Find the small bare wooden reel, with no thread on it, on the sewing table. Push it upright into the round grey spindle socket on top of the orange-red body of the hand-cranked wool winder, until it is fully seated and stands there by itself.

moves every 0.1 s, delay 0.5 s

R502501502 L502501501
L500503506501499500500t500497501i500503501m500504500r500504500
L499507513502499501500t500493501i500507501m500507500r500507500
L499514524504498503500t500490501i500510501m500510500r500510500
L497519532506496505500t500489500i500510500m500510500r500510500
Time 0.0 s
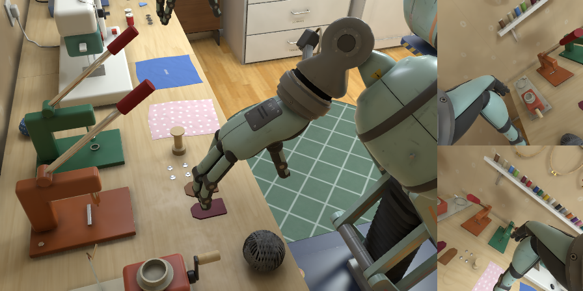C541 R486594460500600501404500473096t515488623i521606624m504606625r487607622e544577539 L510600344499600500596501528096t515512623i521394624m504394625r487393622e596590312

L495524539509495506500t500490500i500510500m500511500r500511500
L493527544512494508500t500494500i500509500m500510500r500510500
L494529545514493509500t500487500i500507500m500504500r500506500
L495528544514492509500t500498500i500500499r500501500
L496527542514492509500t500498500i500501500m500502500r500501500
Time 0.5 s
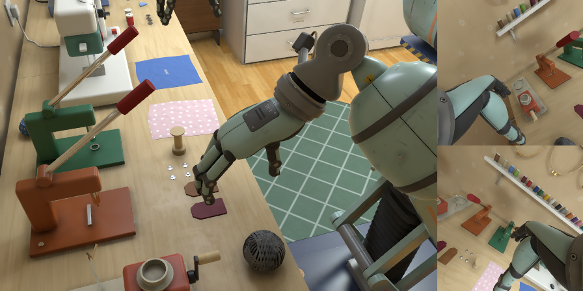C541 R486594460500600501404501473096t515488623i521606624m504606625r487607622e544577539 L508605352495600505595503531081t515501624i521405626m504404625r488404622e595595314

L496526540514492510500e501532517
L496526539514492510500e503532517
R501501501 L496526538515492510500e504533520
L496525538515492510500e505534523
L496525538514492509500
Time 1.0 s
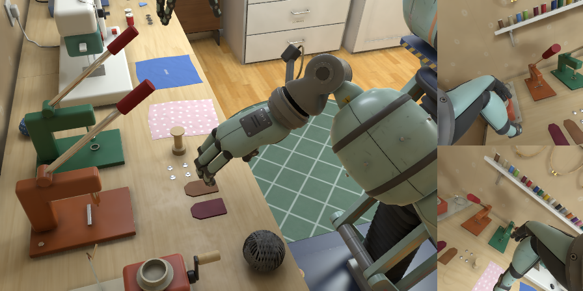C541 R486594460500600501404501473096t515488623i521606624m504606625r487607622e544577539 L504619374478594527589508545063t515492624i521413625m504412625r488413622e593610322

L496526539514492509500
L496527540514492510500
L496528541514492510500e509533535
L495529543514491510500e509531539
L494529544513492509500e509528542
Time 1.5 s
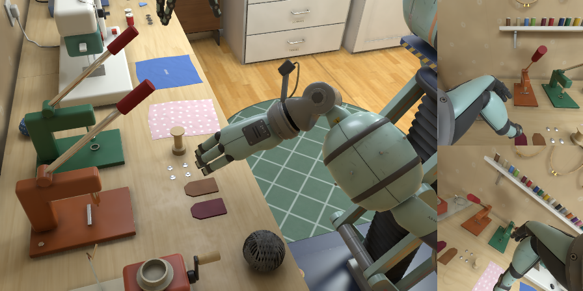C541 R486594460500600501404501473096t515488623i521606624m504606625r487607622e544577539 L500632394458579545580509559061t515491624i521415625m504415625r488414622e595628333

R501500502 L495528543512493508500e509524543
L495526539510494507500e507517539
L496523534508495506500e504511534
L497517528506497504500e501506526
L498513521504498503500e499503519
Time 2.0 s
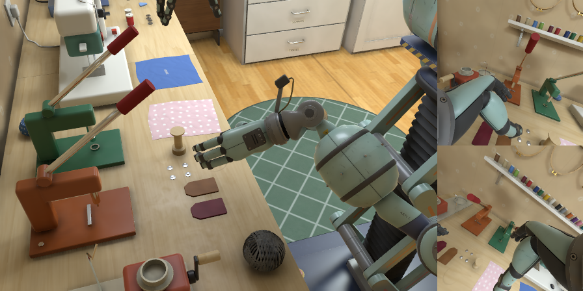C541 R486594460500600502404501473096t515488623i521606624m504606625r487607622e544577539 L496645415439557555569504572061t515491624i521415626m504415625r488414622e600645353

L499509514
hold
hold
hold
hold
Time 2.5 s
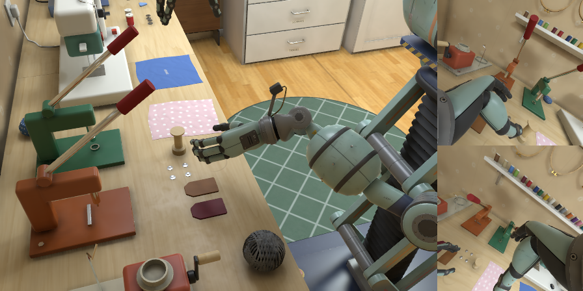C541 R486594460500600501404501473096t515488623i521606624m504606625r487607622e544577539 L493655431430543557563500577061t515491624i521415626m504415625r488414622e604652370

hold
L501501502
hold
hold
L501501503
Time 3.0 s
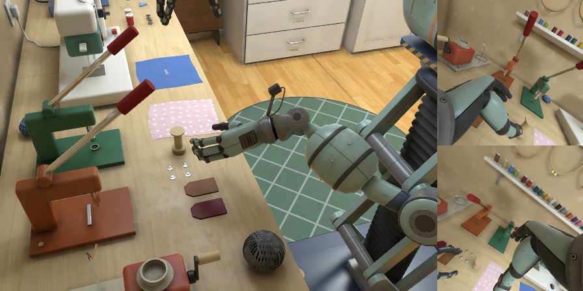C541 R486594460500600501404501473096t515488623i521606624m504606625r487607622e544577539 L493656432430543557563500578061t515491624i521415626m504415625r488414622e604653372

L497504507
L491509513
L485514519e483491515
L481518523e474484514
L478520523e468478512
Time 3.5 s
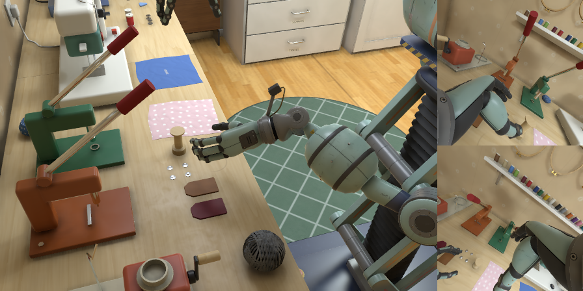C541 R486594460500600501404501473096t515488623i521606624m504606625r487607622e544577539 L493656433430543557563500578061t515491624i521415626m504415625r488414622e604653372

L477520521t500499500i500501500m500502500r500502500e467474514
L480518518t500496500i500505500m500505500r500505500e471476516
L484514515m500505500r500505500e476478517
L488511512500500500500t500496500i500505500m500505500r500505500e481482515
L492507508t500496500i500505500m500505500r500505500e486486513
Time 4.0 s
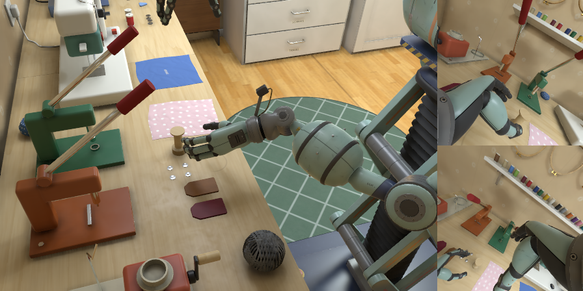C541 R486594460500600501404501473096t515488623i521606624m504606625r487607622e544577539 L485664442430542557563500578061t515491624i521415626m504415625r488414622e595648379

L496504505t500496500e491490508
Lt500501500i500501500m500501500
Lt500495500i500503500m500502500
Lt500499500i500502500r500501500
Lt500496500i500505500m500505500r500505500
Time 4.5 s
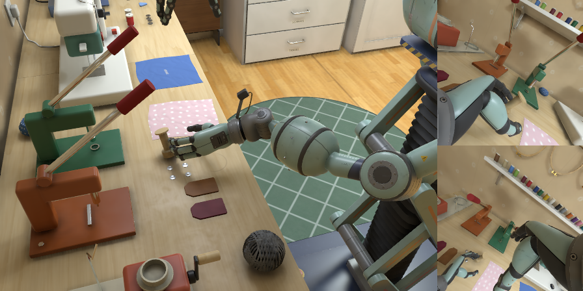C541 R486594460500600501404501473096t515488623i521606624m504606625r487607622e544577539 L476671449430542557563500578050t515487624i521421626m504422625r488421622e586639387

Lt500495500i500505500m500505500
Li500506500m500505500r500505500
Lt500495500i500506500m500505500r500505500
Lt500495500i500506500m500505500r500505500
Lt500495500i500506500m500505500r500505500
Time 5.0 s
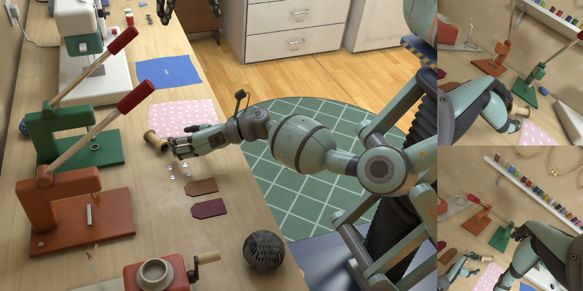C541 R486594460500600501404501473096t515488623i521606624m504606625r487607622e544577539 L475671449430542557563500578042t515483625i521426626m504426625r488424622e585638387

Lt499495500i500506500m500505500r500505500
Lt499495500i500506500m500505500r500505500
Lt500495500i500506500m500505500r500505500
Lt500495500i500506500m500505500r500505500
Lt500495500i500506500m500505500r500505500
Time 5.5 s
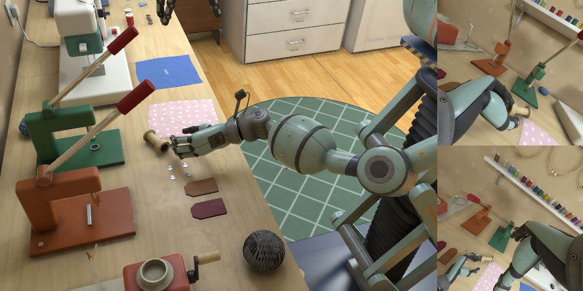C541 R486594460500600501404501473096t515488623i521606624m504606625r487607622e544577539 L476671449430542557563500578025t516475625i521435626m504434625r488433622e585638387

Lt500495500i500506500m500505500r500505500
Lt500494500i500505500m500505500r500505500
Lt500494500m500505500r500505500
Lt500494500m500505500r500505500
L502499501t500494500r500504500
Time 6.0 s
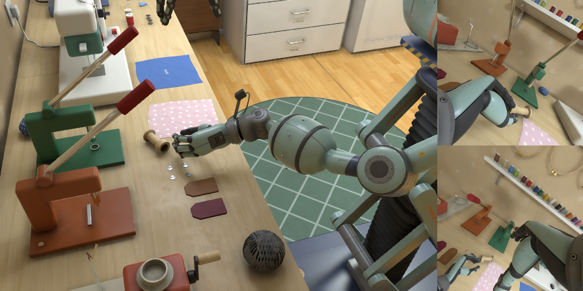C541 R486594460500600501404501473096t515488623i521606624m504606625r487607622e544577539 L476671449430542557563500578009t515468625i521445626m504442626r488440622e585638387

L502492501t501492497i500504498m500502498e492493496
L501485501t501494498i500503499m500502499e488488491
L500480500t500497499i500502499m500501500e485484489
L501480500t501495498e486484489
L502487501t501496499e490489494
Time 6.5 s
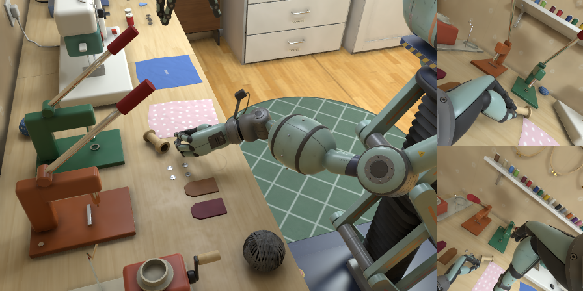C541 R486594460500600501404501473096t515488623i521606624m504606625r487607622e544577539 L476671449430542557563500578000t515460625i521449626m504449626r488448622e585638387

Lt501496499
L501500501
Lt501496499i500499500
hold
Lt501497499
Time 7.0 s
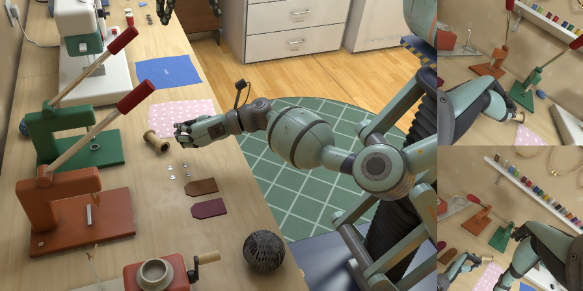C541 R486594460500600501404501473096t515488623i521606624m504606625r487607622e544577539 L476662449430542557563500578000t514460625i521451625m504450625r488449622e580633382

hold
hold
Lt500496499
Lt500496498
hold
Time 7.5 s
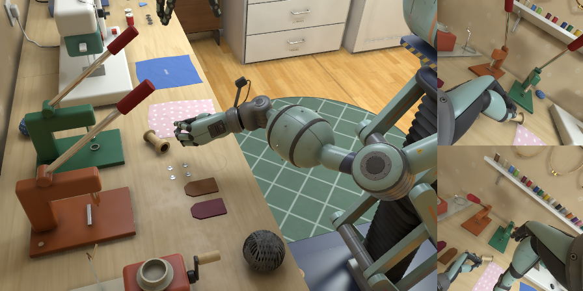C541 R486594460500600501404501473096t515488623i521606624m504606625r487607622e544577539 L476662449430542557563500578000t514461625i521451625m504451625r488449622e580633382

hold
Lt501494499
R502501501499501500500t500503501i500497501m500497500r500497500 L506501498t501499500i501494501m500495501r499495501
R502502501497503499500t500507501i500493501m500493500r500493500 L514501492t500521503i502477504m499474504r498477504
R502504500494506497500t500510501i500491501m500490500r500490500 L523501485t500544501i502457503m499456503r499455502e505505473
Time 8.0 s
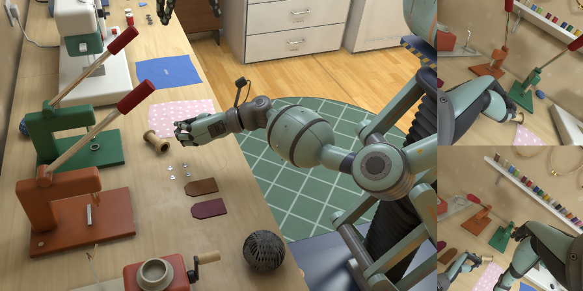C541 R486594460500600501404501473096t515488623i521606624m504606625r487607622e544577539 L476662449430542557563500578000t514461624i521452625m504451625r488449622e580633382

R503506499490511495500t500510500i500490500m500489500r500490500 L531500480t500548497i500448498m500457500r500455499e508505464
R503507498486516493500t500510500i500490500m500489500r500490500 L537501477t501532495r502470496e513508460
R502509497482521490500t500510500i500490500m500490500r500490500 L541501475i499482495m501484496r501486496e519510459
R502511497478525487500t500511500i500490500m500490500r500489500 L544501473t501504499i499495498r501494498e522510458
R502513497476529485500t500506500i500496500m500495500r500495500 L544501472e530513461
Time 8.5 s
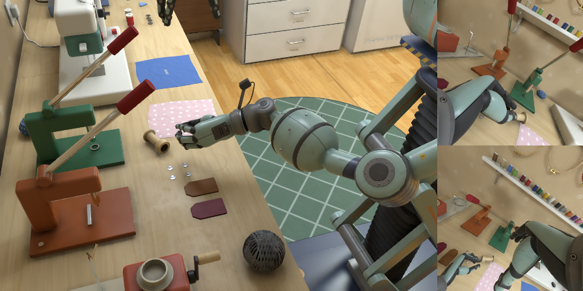C541 R486595459502600497403501477089t515495624i521598626m504599625r488600622e544577539 L481662446430542557563500578037t514481628i522432629m503425629r486425626e582635376

R502516497474533483500t500504500i500496500m500495500r500495500 L545502472e540520467
R501518498474534481500t500503500m500499500r500497500 L544501472
R501520499474535479500t501518498i500490499m500495499 L542501473
R500522500474536478500t500501500i500498500m500498500 L538500476
R500525502475536477500t500497500 L534501479e524497472
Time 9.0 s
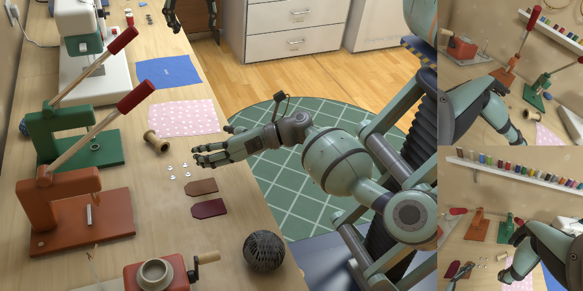C541 R487600455513589457404522518058t515510624i521583626m504584625r488584622e545583541 L503662430430542557563500578096t515513623i521398625m504394625r488393621e593641355

R499525504476537476500 L529501482e520495475
R498525505477537475500 L524502486e516494479
R498526505477538474500 L519502490
R497527506478538473500 L513501493
R497528507480538472500
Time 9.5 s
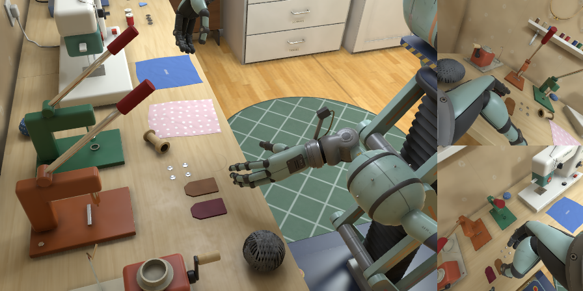C541 R487609453502560420440565547049t515516624i521579625m504580625r488581622e550591546 L522662417430542557563500578096t515513623i521398625m504394625r488393621e612646340

R496528508481538471500
R496528508481538470500
R495528507481538469500
R495528506482539469500
R495527506483539469500
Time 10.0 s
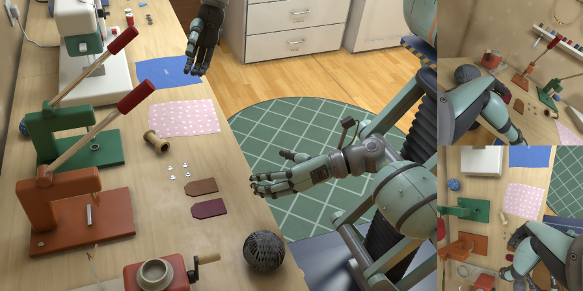C541 R484621454463533413509594532052t515513624i521580626m504580625r488581622e555599549 L530663412430542557563500578096t515513623i521398625m504394625r488393621e619645334

R495527505483538468500
R494526504483537467500
R493525504484537466500
R492522503484538466500
R490521501484538465500
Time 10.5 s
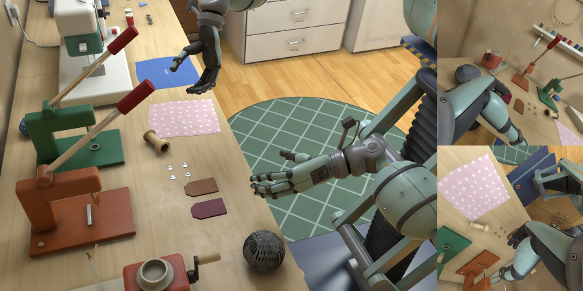C541 R479636458429539441562575475052t515513624i521580626m504580625r488581622e557606549 L530663412430542557563500578096t515513623i521398625m504394625r488393621e619645334

R489520501484537465500
R487519500484537465500
R486517500483537465500
R485514500483536466500
R485512500484535466500
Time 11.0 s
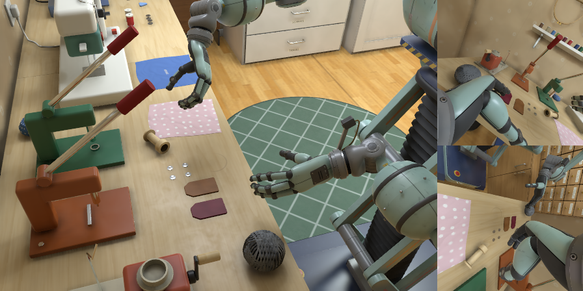C541 R475649460434571475553520418052t515513624i521580626m504580625r488581622e556612544 L530663412430542557563500578096t515513623i521398625m504394625r488393621e618645334

R485509500484533466500
R486507500485531468500
R487505501486528472500
R489504501488523476500
R491503502490519481500
